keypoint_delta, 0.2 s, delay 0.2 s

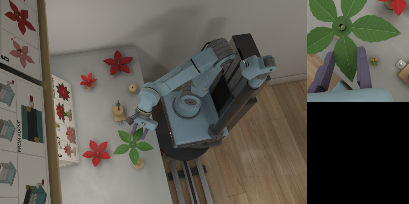R 9 1208 433, -31 73 -61, -89 0 46, 38. Camera 1337, 7 90 43, 100 -8 0

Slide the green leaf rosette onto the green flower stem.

R495461571448500520480499532
